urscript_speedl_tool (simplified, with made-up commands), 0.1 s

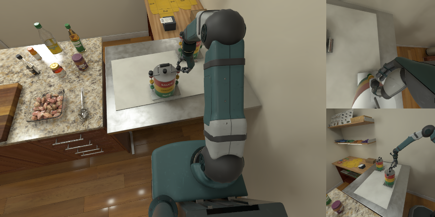R 107 691 653, -50 80 33, 67 60 -44, 26, tips 15 27 124, 24 67 125, 6 67 125. Base. Head -4 62. Camera 934, 0 88 47, 100 0 0

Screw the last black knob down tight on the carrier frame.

speedl(in_tool([0.021, -0.001, 0.001, -0.01, -1.09, -1.43]), a=5)
rq_move(186)
set_thumb([0.000, 0.000, 0.000])
set_index([0.000, 0.000, 0.000])
set_middle([0.000, 0.000, 0.000])
set_base([0.000, 0.000, 0.00])
set_head([0.00, 0.00])
